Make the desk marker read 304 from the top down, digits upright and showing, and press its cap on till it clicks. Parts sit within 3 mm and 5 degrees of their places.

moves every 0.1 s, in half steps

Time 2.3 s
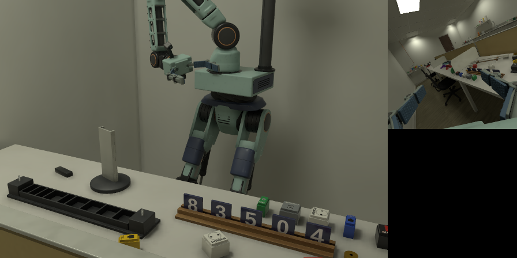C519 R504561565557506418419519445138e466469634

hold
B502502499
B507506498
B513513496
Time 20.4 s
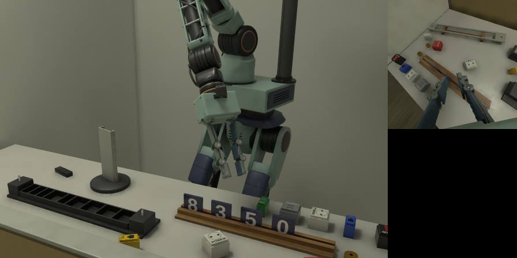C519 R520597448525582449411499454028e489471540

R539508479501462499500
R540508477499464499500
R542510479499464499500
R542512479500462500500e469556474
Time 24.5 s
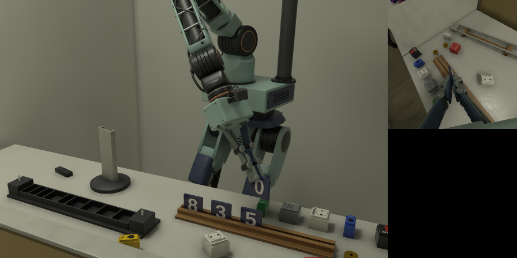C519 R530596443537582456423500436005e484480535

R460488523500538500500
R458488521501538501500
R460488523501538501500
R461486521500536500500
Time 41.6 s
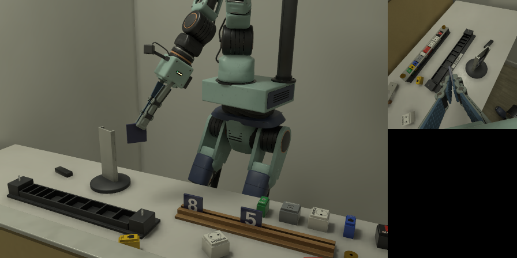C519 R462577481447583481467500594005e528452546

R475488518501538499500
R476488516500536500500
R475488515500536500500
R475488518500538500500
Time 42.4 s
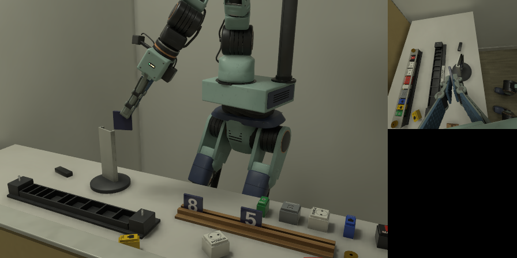C519 R452572489445583513523500597005e524456539

R472492518501536499500
R470496521500536500500
R464502524500536500500
R458506527500538500500
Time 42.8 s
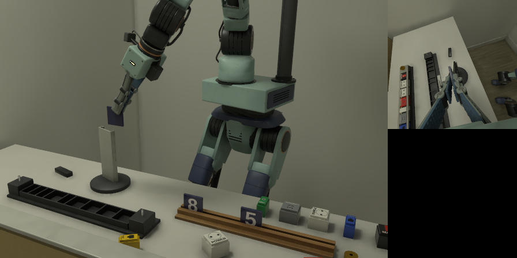C519 R446570492450583526546500589005e520461534

R458510527500536500500e463526479
R463512525500530500500e457522487
R474508519500520500500e466514495
hold
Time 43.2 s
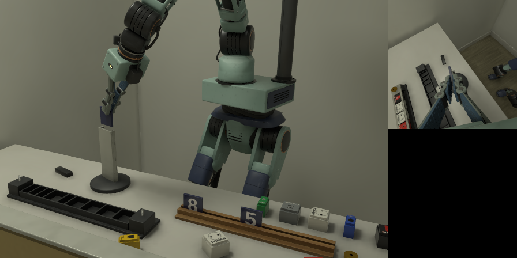C519 R437573499459583538567499574005e512465531

R499500501
hold
hold
R499510501
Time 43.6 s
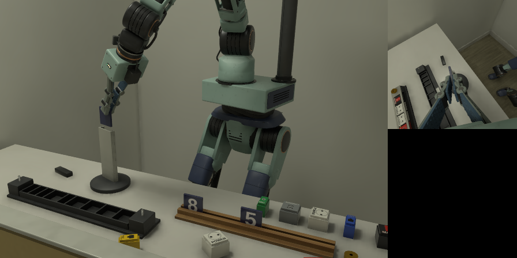C519 R437573499459583538567500574005e512465531

R499520501501502501500
R497526500
R499524499e484510493
R500530500e477510498
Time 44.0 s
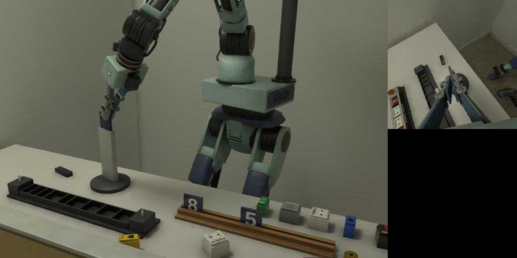C519 R437578499459582539568500573005e510467529

R499534501
R499526501
R499512501500500500522
R499504501
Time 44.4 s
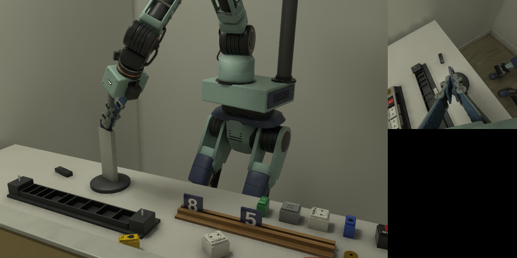C519 R437583499459582539568499573006e508469527

hold
hold
hold
hold
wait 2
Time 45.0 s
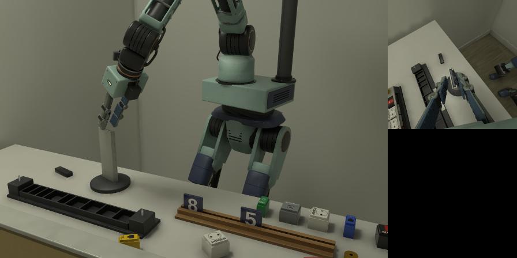C519 R437583499459582539568500573028e508469527

R485484508500492500540
R468472517500484500540
R463484522500474500540
R465506520500466500540
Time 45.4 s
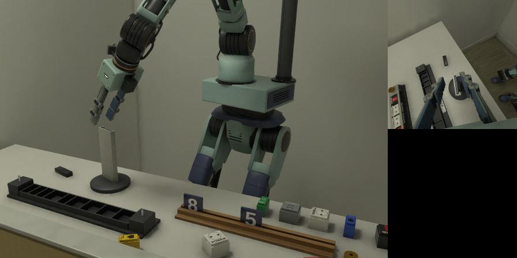C519 R431580502455583534559499581051e507466532

R467520518501464501535
R468526517500464503500
R469528515499462501500
R469526515499462501500
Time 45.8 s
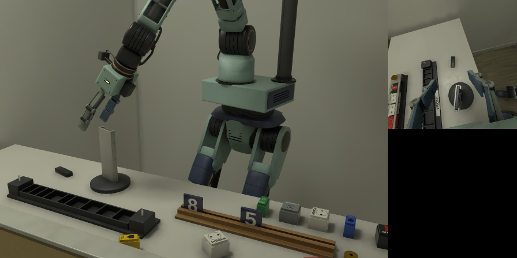C519 R424585505447582520535499594086e506464536

R469526515499464501500
R469528515500464500500
R469528515500464500500
R471526517500464503500
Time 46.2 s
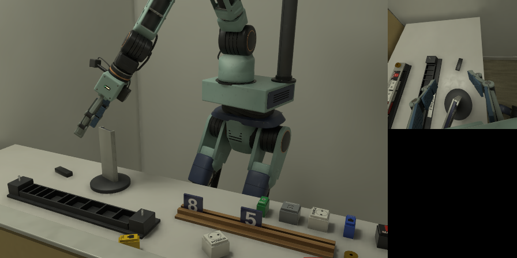C519 R418591509444583505508499600086e504464537

R475524512499468501500
R482528510499474499500
R483526512500478500500
R480520509499472501500e560574395
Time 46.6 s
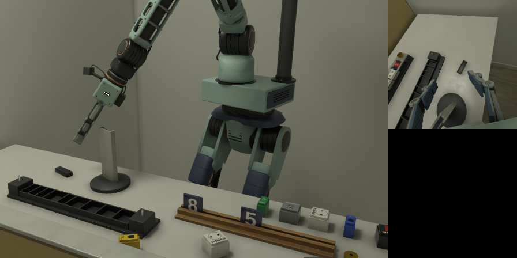C519 R413597513445583493487500599086e508470526

R472514504499466504500e527574421
R462520514499464504500e486566451
R465524514500462503500e464556471
R469526515500464503500e450548486
